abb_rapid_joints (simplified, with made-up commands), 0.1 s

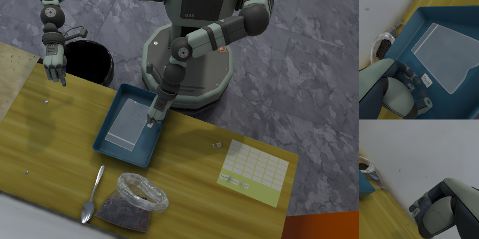R joints 151 102 67 116 53 4 -80, 488 -423 846, 62 13 -77, 77 6 63, 0, tips 18 37 68, 14 40 104, 5 37 62, -8 34 56. L joints 126 -11 65 73 52 -13 -20, 528 -138 730, -7 -2 -100, -92 39 6, 4, tips 14 -28 90, 15 -53 93, 5 -36 63, -8 -34 55. Torso joints 407. Camera 890 -102 1715, -34 5 -94, -5 100 7
T_ROB_R: MoveAbsJ [151.3,102.2,66.5,115.8,52.6,4.4,-79.8], v10, fine, tool0;
T_ROB_R: g_MoveTo 0.0;
T_ROB_R: Set_thumb [17.6,37.2,67.5];
T_ROB_R: Set_index [14.5,39.8,104.5];
T_ROB_R: Set_middle [4.8,37.0,62.4];
T_ROB_R: Set_ring [-8.3,33.7,55.6];
T_ROB_L: MoveAbsJ [126.0,-10.7,65.2,72.7,51.9,-12.9,-19.7], v10, fine, tool0;
T_ROB_L: g_MoveTo 3.9;
T_ROB_L: Set_thumb [14.5,-28.2,90.4];
T_ROB_L: Set_index [14.7,-53.1,92.9];
T_ROB_L: Set_middle [5.2,-36.2,62.6];
T_ROB_L: Set_ring [-8.3,-33.8,55.2];
Set_torso [407.0];

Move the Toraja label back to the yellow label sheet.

T_ROB_R: Set_thumb [17.6,37.3,67.5];
T_ROB_R: Set_index [14.3,39.7,104.8];
T_ROB_R: Set_middle [4.8,37.0,62.3];
T_ROB_R: Set_ring [-8.5,33.5,55.8];
T_ROB_L: MoveAbsJ [130.0,-7.8,66.4,74.9,51.5,-13.5,-21.1], v300, fine, tool0;
T_ROB_L: g_MoveTo 8.4;
T_ROB_L: Set_thumb [14.5,-24.6,90.4];
T_ROB_L: Set_index [14.5,-54.6,91.4];
T_ROB_L: Set_middle [4.8,-36.4,62.3];
T_ROB_L: Set_ring [-8.3,-33.3,54.5];
